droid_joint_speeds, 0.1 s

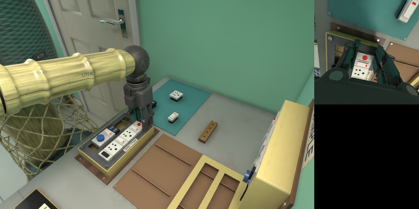R joints 101 35 72 111 -86 -76 -1, 671 -57 844, 0 -1 -100, 97 -26 1, 43. Torso joints 566. Camera 924 -485 1321, -31 70 -64, 93 37 -4

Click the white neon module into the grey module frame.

[0.00, 0.01, 0.00, 0.00, 0.01, 0.01, -0.02, 0.53, 0.001]
